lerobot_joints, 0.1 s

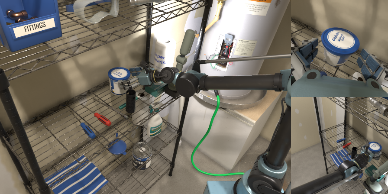R joints -53 5 116 -154 -25 -28, 689 646 90, 40 83 -38, 90 -43 0, 120. Camera -315 607 802, 77 -5 -64, -2 -100 6
{"j1.pos": -53.0, "j2.pos": 5.5, "j3.pos": 115.7, "j4.pos": -154.5, "j5.pos": -24.8, "j6.pos": -28.4, "grip.pos": 100}

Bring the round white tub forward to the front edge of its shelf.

{"j1.pos": -53.1, "j2.pos": 6.2, "j3.pos": 116.5, "j4.pos": -154.7, "j5.pos": -24.8, "j6.pos": -28.1, "grip.pos": 99}
